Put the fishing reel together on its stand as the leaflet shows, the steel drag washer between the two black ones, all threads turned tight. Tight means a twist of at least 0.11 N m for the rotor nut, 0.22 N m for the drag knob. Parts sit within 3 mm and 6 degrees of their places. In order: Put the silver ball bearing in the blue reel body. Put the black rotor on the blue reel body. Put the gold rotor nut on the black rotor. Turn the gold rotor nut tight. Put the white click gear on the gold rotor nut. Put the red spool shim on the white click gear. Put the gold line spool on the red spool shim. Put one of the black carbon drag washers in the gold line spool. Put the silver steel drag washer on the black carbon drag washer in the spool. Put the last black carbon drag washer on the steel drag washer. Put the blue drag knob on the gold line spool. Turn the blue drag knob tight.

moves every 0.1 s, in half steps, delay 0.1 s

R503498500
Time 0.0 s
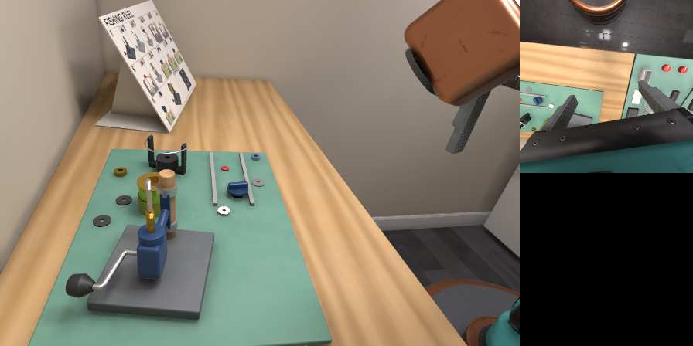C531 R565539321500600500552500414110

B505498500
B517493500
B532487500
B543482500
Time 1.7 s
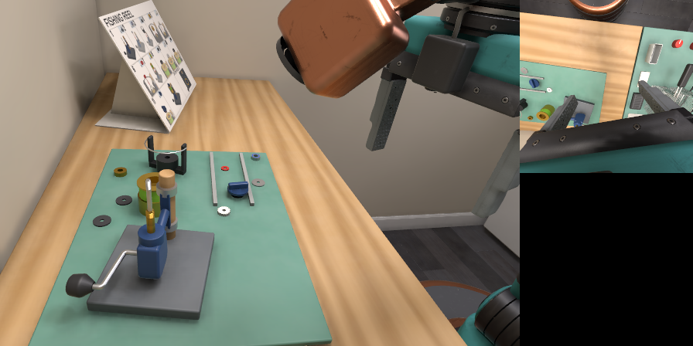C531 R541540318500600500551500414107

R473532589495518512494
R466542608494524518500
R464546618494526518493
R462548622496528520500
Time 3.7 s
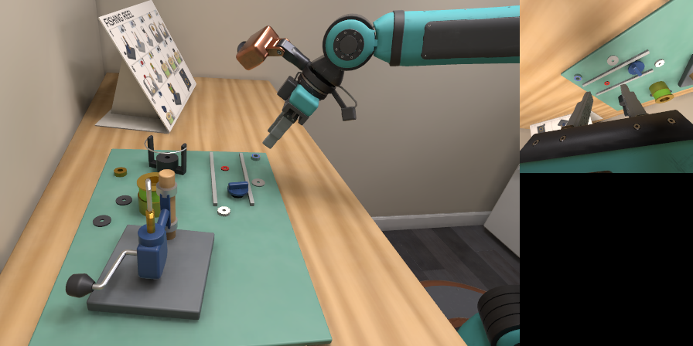C531 R511578410452587510480500402051

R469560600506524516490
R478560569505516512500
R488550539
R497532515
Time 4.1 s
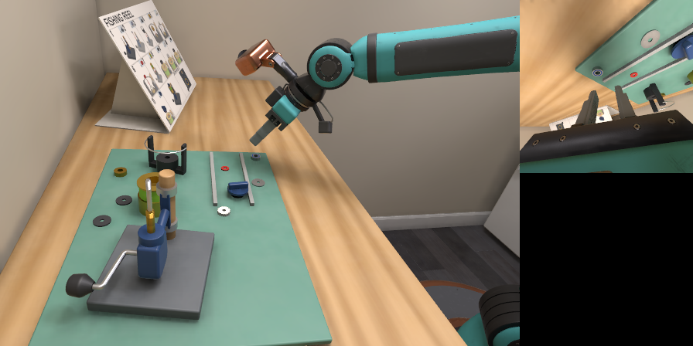C531 R505589428446582519466500406031

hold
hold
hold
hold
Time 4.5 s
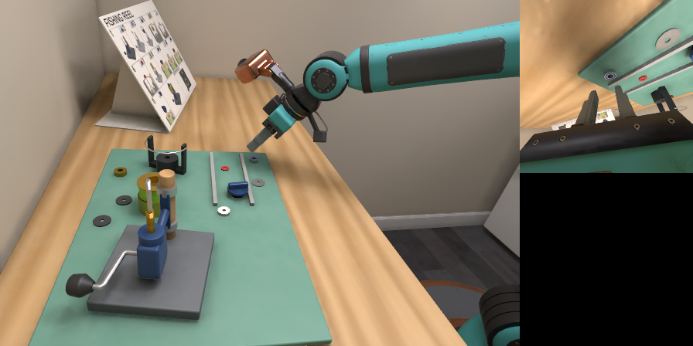C531 R505592429446582520466500406031

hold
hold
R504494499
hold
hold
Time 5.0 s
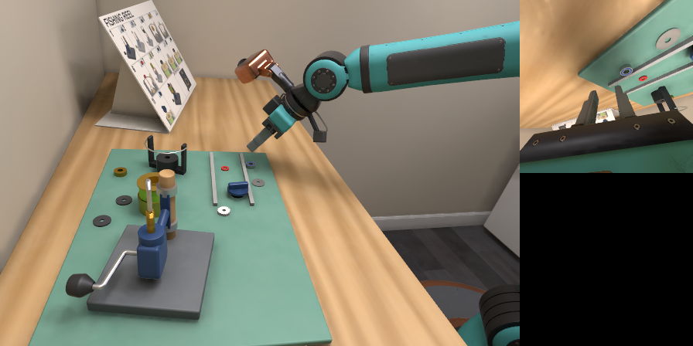C531 R505592429446581520466500406031

hold
hold
R499496490500490500500
R497496481500478500500
R495496470500466500500
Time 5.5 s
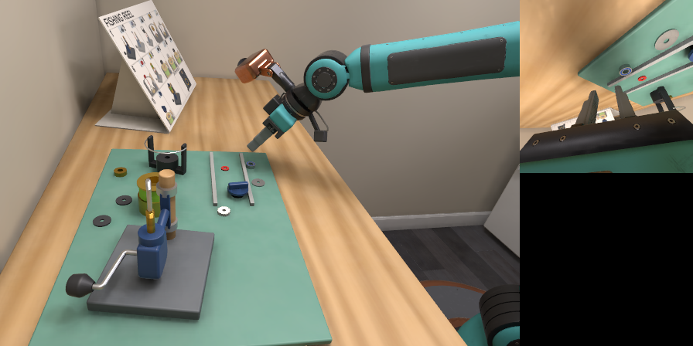C531 R505591428445582519468500405031

R494496465500460500500
R494498463498456501500
R494498463498456501500
R496498464498458501500
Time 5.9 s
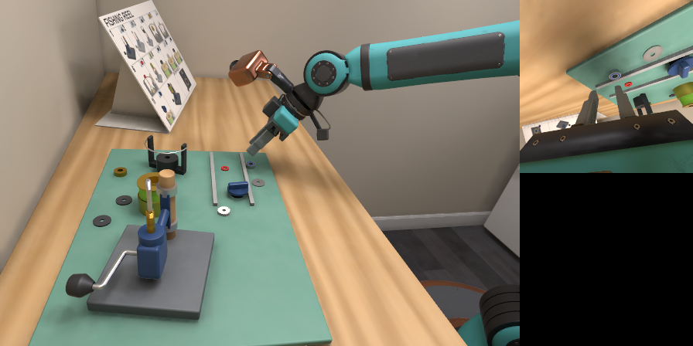C531 R503591423443582506490500401031

R497498469500464500500
R497498479500474500500
hold
hold
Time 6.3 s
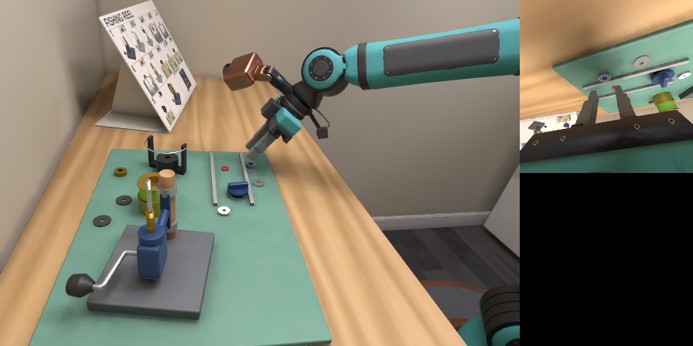C531 R502592418442582495509500400031

hold
hold
hold
R503508500
R504516499
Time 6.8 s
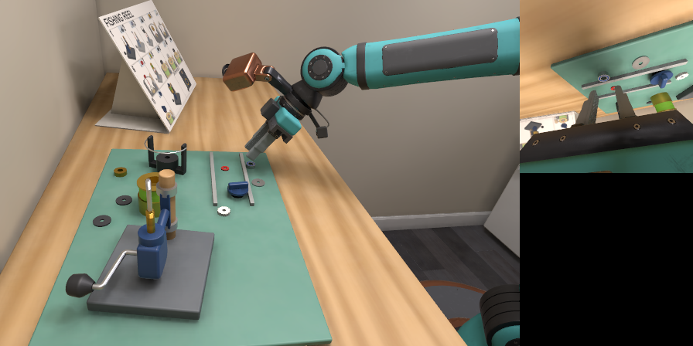C531 R502592418442582494510500401031

R504526499
R503528500
R502526499
R502522499
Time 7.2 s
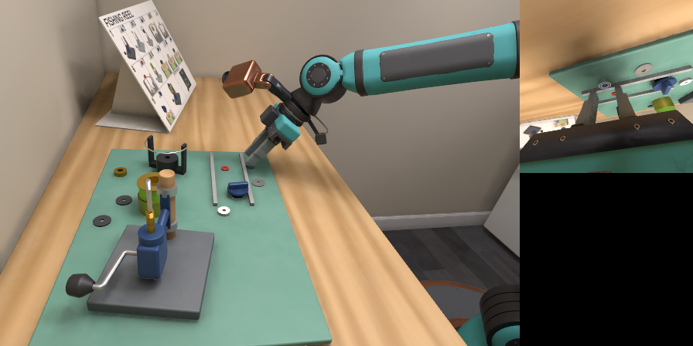C531 R502596418442582494510500401031

hold
R503504500
hold
R503498500500500500496
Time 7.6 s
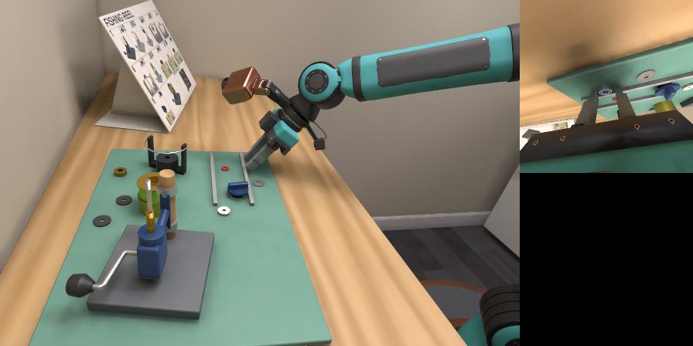C531 R502599418443582494510500401031

hold
R502496499500500500496
hold
R503496500501500502496
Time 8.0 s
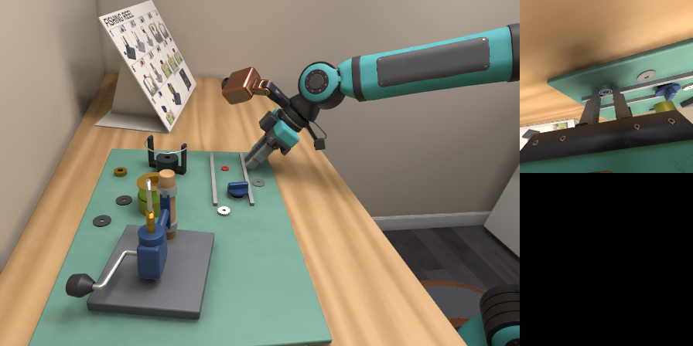C531 R502599418443582494510500401023

hold
R503498500500500500496
hold
R502498499
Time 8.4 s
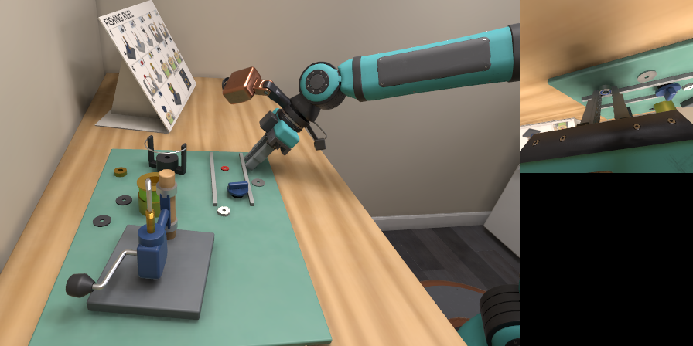C531 R502599418442582494510500401020

hold
hold
R502482499
R500462494
R495434475
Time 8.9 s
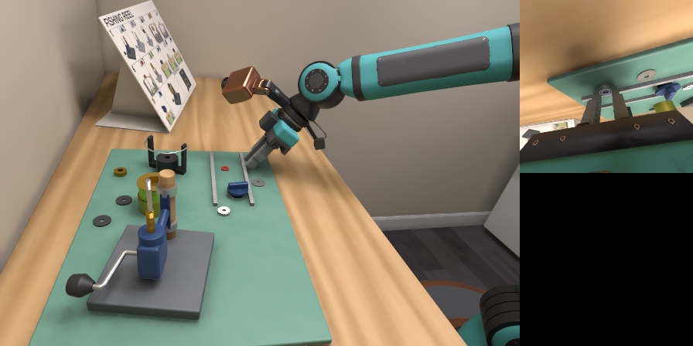C531 R502598418443582494510500401020

R488418452
R476416423501498502500
R467426399500496503500
R461434383498494501500
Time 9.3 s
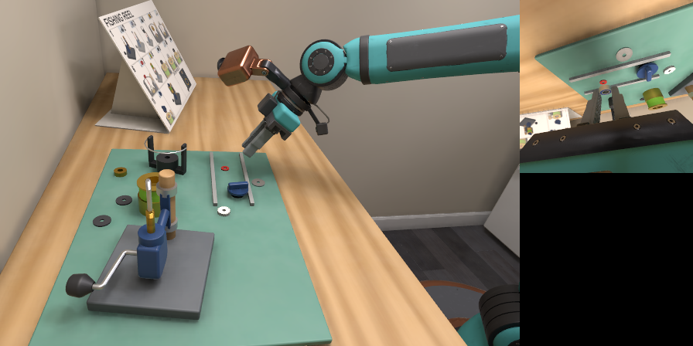C531 R500586410443582494511500401020

R459440378
R460440376498494501500
R460440376
R460440376498494501500
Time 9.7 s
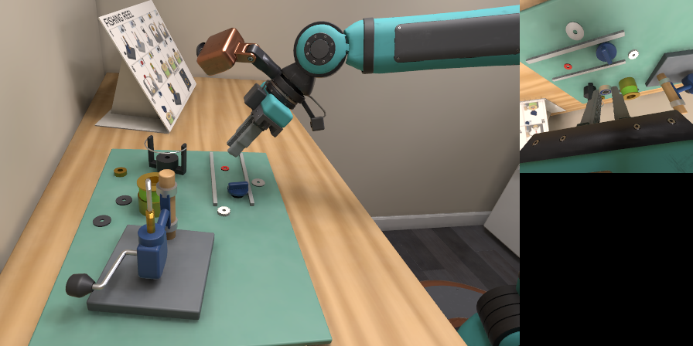C531 R493576390443582493513500401020

R459440375
R459442375500494500500
R459442375
R460440376498494501500
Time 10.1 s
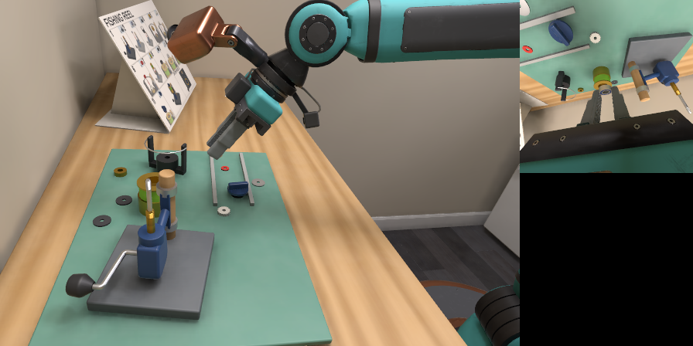C531 R484566367443582491516501401020

R460440376498496501500
R459442378498496501500
R460440376498496501500
R460442379498494501500
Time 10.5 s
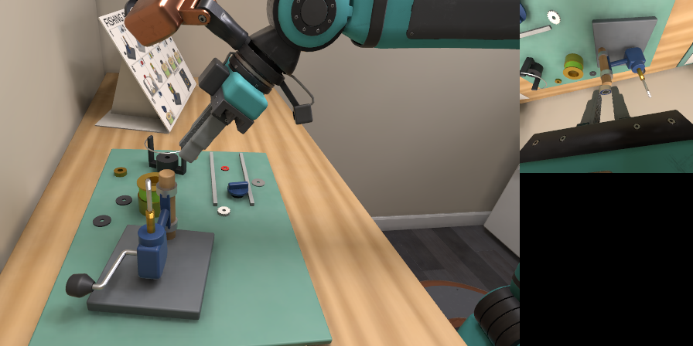C531 R478557349443582490518500402020

R462446385
R472468411
R482492439
R492504470
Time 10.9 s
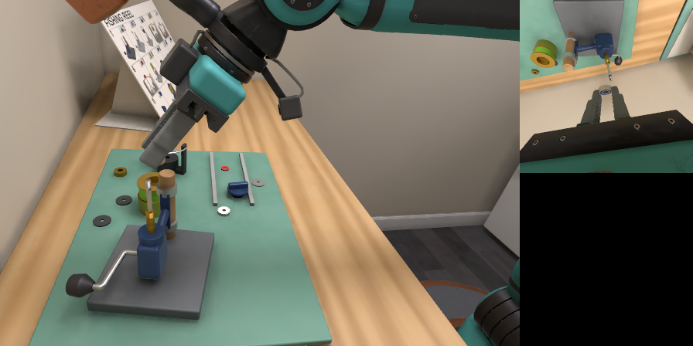C531 R472550332443582489520500402020

R498504488500498500500
hold
hold
hold
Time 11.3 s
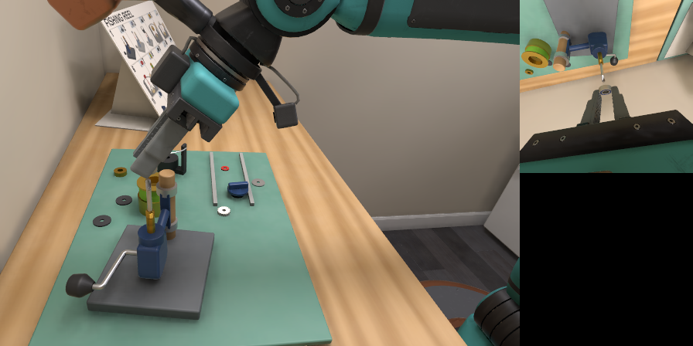C531 R471551329444582488521500402020

R503508500
R504520502
R504534502
R503542500
R503546500
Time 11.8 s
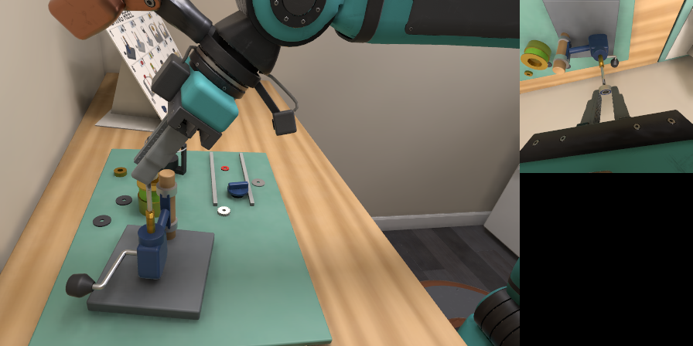C531 R471554329443582488521500402020

R503548500
R503540500
R503530500
R503520500
